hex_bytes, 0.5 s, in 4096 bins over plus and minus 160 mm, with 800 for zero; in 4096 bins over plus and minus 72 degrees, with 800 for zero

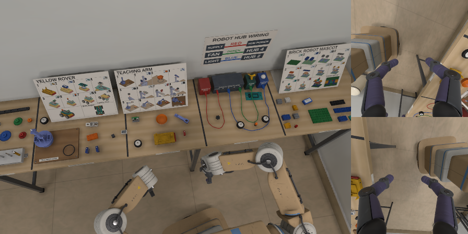R 160 1267 275, 1 100 -1, 25 -1 -97, 62, tips 0 -44 146, 0 35 147. L -128 1261 208, 0 100 -1, -49 1 87, 61, tips 0 44 146, 0 -33 147. Base. Camera 1437, 0 91 42, 100 -1 0

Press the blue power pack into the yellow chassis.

80F62EB067FF7FD54AAFB8008698008007D0801808978A127FF80659AC6A800721800800881801800800800
